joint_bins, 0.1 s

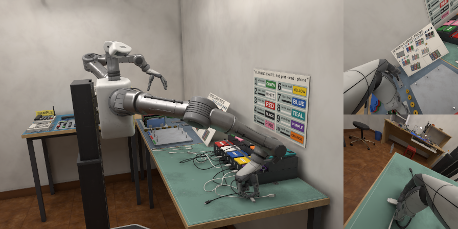R joints 69 70 -102 59 -70 90 9, 524 -557 5, 8 -16 -98, -98 15 -11, 0, tips 18 38 122, 20 53 123, 7 47 74, -11 44 65. L joints 77 139 -73 129 -70 52 -170, 356 448 333, 0 0 -100, -100 0 0, 104, tips 9 10 133, 25 -112 135, 6 -113 135, -11 -113 131. Torso joints 710. Base. Camera -4 -1508 633, 22 95 -24, 97 -24 -5

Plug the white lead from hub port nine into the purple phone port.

131 130 128 131 128 130 129 0 128 128 128 128 127 128 128 128 128 128 128 128 128 128 128 128 128 128 128 255 128 128 128 128 128 128 128 128 128 128 128 128 128 128 128 128
